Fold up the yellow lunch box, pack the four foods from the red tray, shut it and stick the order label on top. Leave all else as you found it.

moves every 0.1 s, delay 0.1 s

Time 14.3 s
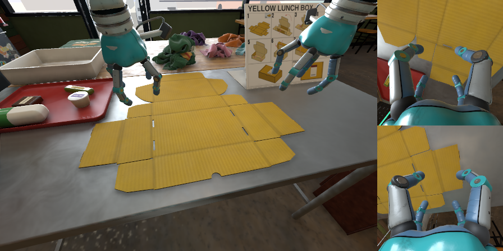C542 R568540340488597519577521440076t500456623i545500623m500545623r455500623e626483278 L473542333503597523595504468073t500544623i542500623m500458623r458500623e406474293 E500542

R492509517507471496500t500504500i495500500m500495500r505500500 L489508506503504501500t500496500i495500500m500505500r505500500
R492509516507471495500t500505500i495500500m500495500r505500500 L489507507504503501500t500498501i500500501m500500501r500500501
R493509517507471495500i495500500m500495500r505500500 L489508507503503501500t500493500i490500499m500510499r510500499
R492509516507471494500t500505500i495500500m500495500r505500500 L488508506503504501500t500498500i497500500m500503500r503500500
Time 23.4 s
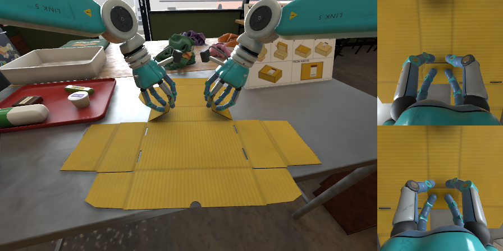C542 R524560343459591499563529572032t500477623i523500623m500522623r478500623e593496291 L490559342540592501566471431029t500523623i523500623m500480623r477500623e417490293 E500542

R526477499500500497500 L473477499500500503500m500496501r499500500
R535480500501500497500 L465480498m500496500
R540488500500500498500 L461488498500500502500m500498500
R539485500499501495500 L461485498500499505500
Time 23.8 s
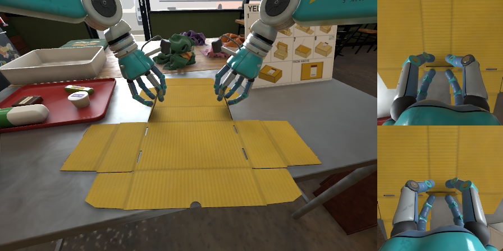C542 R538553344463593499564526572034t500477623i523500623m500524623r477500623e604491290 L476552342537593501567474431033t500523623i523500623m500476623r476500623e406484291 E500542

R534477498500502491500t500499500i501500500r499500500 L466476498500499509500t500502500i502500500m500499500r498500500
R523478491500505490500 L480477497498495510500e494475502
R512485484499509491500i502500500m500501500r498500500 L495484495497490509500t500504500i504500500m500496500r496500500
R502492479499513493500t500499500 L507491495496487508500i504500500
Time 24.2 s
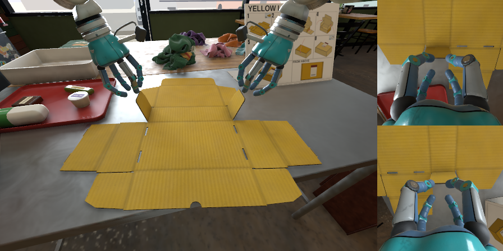C542 R548545342474597501571518568035t500476624i524500623m500524623r476500623e611483288 L466545341526597501574481435036t500525623i524500623m500476623r475500623e402475291 E500542

R496497476499516494500t500498500i502500500m500502500r498500500 L512496494496485506500t500504500i504500500m500496500r497500500
R494499474500517495500 L514498494497484506500t500504500i505500500m500496500r496500500
R494498474500517496500t500498500i502500500m500502500r498500500 L515497493498484506500t500504500m500496500r496500500
R495498474500517496500 L515497493498484505500t500505500i505500500m500495500r495500500
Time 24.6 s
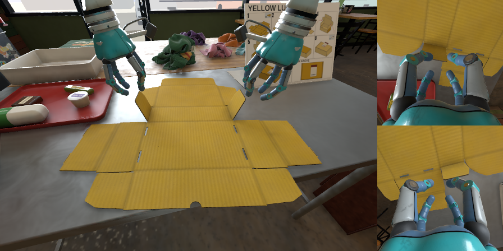C542 R547544332483598505586512550038t500474624i525500623m500525623r475500623e615482287 L471543339516599501588486455045t500529623i529500623m500471623r471500623e408473294 E500542

R495499474500516496500t500498500i502500500m500502500r498500500 L514497494498483505500
R494499474501516496500 L515497494498483505500t500505500i505500500m500495500r495500500
R494499474501517496500t500498500i502500500m500502500r498500500 L515498494498484506500
R494499475502517496500m500502500 L514498494499484505500t500505500i506500500m500495500r494500500
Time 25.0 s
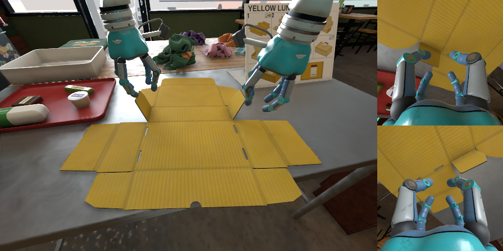C542 R545544321491599510596506527042t500472624i527500623m500527623r473500623e615482287 L477543336508600500597492478055t500534623i534500623m500466623r466500623e415471296 E500542

R493499475502517497500t500498500i502500500m500502500r498500500 L513499493499484505500t500503500i504500500r496500500
R492501475502516498500m500502500 L512500494500484504500t500505500i506500500m500494500r494500500
R492503476502515499500t500498500i502500500m500502500r498500500 L511502495500485503500i504500500m500496500r496500500
R490505477502515500500i502500500 L509504496500485502500t500505500i506500500m500494500r494500500
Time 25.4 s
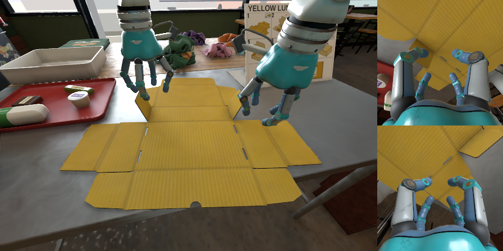C542 R542545311498599514600501503046t500470624i529500623m500529623r471500623e613485287 L482543334501600500600499503064t500539623i539500623m500461623r461500623e422471298 E500542

R488506478502515501500t500498500i502500500m500502500r498500500 L506506497500486501500i504500500m500496500r496500500
R488507479502514502500i502500500 L506507496500486500500t500505500i506500500m500494500r494500500
R488507479502513503500t500498500i502500500m500502500r498500500 L505508496500486500500i504500500m500496500r496500500
R487507479503513503500r498500500 L506508497500487500500t500506500i506500500m500494500r494500500
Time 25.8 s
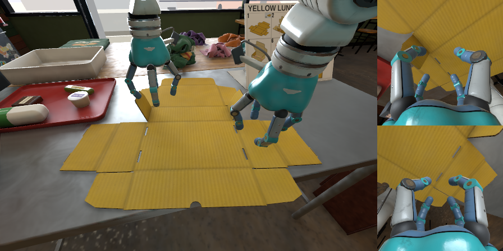C542 R537548302499598518598504481049t500468624i531500623m500531623r469500623e609491287 L485546333500600500597500524074t500544623i544500624m500456623r456500623e425473298 E500542

R487507479503514502500t500498500i502500500m500502500r498500500 L505508497500487500500t500504500i503500500m500496500r497500500
R487507479502514503500r498500500 L505507497501486500500t500506500i506500500m500494500r494500500
R488508479502513503500t500498500i502500500m500502500r498500500 L505507497501486500500i504500500m500496500r496500500
R488508479502513503500m500502500 L506508497500487500500t500505500i506500500m500494500r494500500
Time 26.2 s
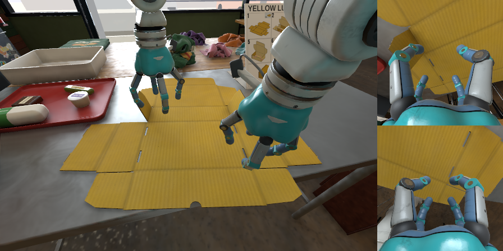C542 R532552293499598521592509462053t500466624i533500623m500533623r467500623e604499286 L488550332500600500590500544086t500550623i549500624m500451623r451500623e427476298 E500542

R487508479502514503500i502500500m500502500r498500500 L506508497500487500500m500496500
R487507479503514503500e484518496 L505508497500486500500t500505500i506500500m500494500r494500500
R488507479503513503500t500498500i502500500m500502500r498500500e483511499 L505508497500486500500t500503500i503500500m500497500r497500500
R488508479502513504500i502500500e482507501 L505508497500486500500t500506500i506500500m500494500r494500500
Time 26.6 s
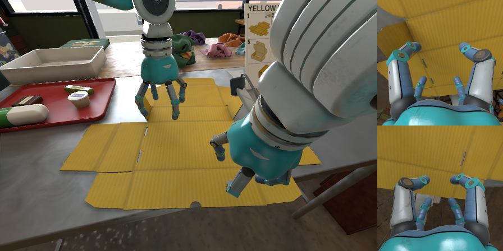C542 R526556284499597525582515444056t500465624i535500623m500535623r465500623e596507285 L490555331500600500579500561096t500555623i555500624m500445623r445500623e430479298 E500542

R489507481502512503500e482506502 L505507497500487500500t500504500r496500500
R493503488501507502500e488504501
R497500495e496501501 L501500499501498500500
hold
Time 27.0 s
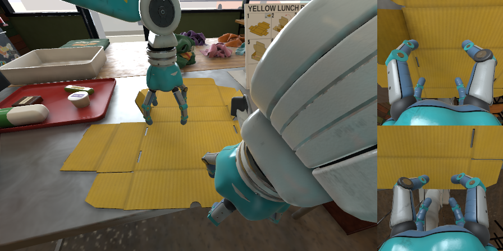C542 R522558278499596527572519434059t500464624i536500623m500536623r464500623e591508286 L492557330500600500569500572105t500559623i559500624m500441623r441500623e431480298 E500542

R500499499500500500500
hold
R500501500 L500501499
R501510500 L500513499
R501519501 L500525499500499500500
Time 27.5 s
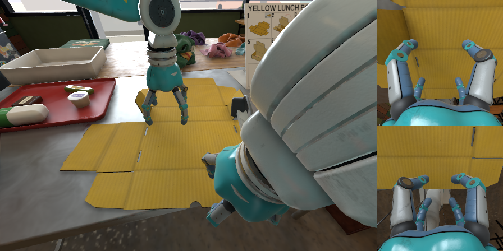C542 R522559278499596527572520434059t500464624i536500623m500536623r464500623e592509285 L492558330500600500569500572105t500559623i560500624m500440623r441500623e431482297 E500542

R501522501 L500525499
R501519502500499500500 L500519499
R500512505 L500511499
R500505509 L500506499
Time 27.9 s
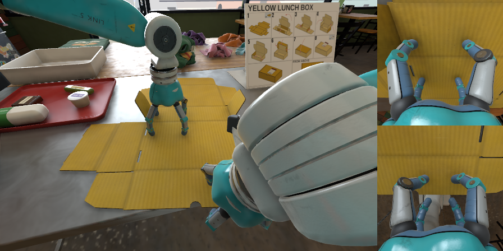C542 R523568279499596527573519434059t500464624i536500623m500536623r464500623e593511283 L492568331500600500568500573105t500559623i560500624m500440623r441500623e434486297 E500542

R500494510
R500483510
R499473515 Li499500500
R498468520m500497499r502500499
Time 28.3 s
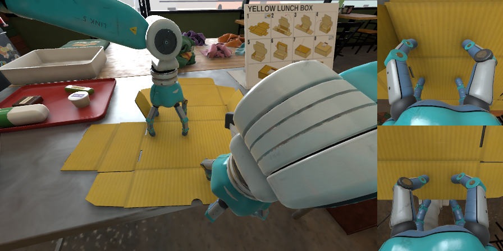C542 R523565283499596527573519435062t500464624i536500623m500539624r461500624e593507286 L492568331500600500568500573106t500559623i561500623m500440623r440500623e434487297 E500542

R498468525r504500499
R498471530m500495499r505500499 Li498500500m500501500
R498478535r507500499 Li497500500
R498485538m500495499r508500499 Lr501500501
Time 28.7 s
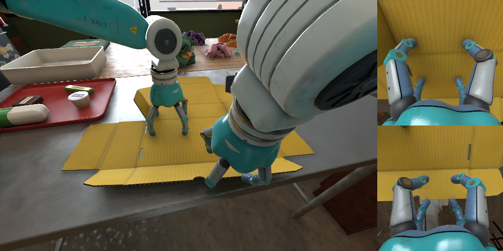C542 R523554293499596526574518435062t500464624i536500623m500538623r459500623e594499290 L492568331500600500568500573107t500560623i561500623m500440623r440500623e434487297 E500542

R498495540499501500500m500496499r508500499 Li497500500
R498503540497501500500m500498500r508500499
R499511535496502500500m500501501r508500500
R500515529496502500500m500502501 Li500500501
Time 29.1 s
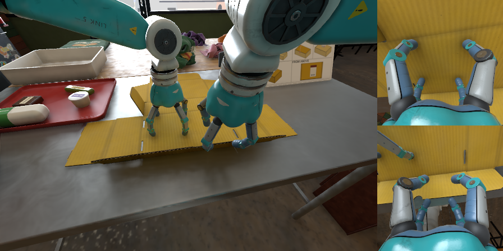C542 R522552307499598522574516435058t500464624i536500623m500534623r463500621e594496292 L492568331501600500568499573106t500560623i559500623m500440623r444500623e433487297 E500542

R500518523496502499500r505500502 Lr496500501
R499516518497502499500 Lr493500501
R499510512r503500503 Lr491500500
Li498500500r489500500
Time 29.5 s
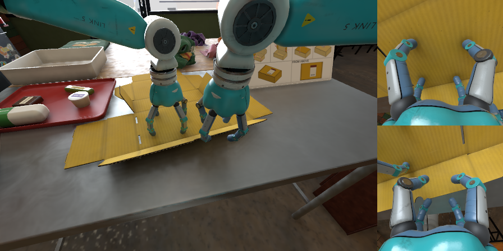C542 R522558314499599514574510433059t500464624i536500623m500536623r464500622e593497292 L492568331501600500568499573105t500560623i560500623m500441623r448500624e433487297 E500542

R499503506 Lr488500499
R499501504 Li498500500r486500499
R499492494506502500500 Li499500500r485500498
R499482480508502500500r505500501 Lr484500498
